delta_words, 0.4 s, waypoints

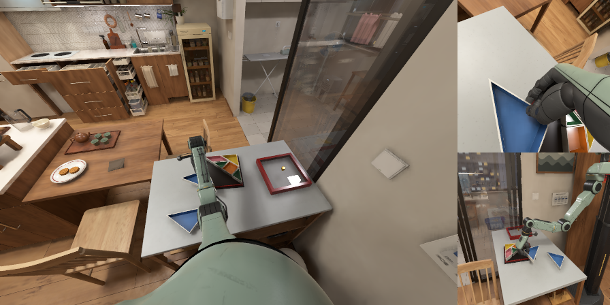R -186 762 563, 13 93 -33, -34 36 87, 0, tips 19 45 148, 30 63 149, 8 63 149, -13 52 67. Base. Camera 848, 0 72 69, 100 0 0

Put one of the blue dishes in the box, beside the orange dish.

R right 80 down 1 away 14 tipnear 1 ccw 25t502521492i497490496m499491496r500500500 B500500500
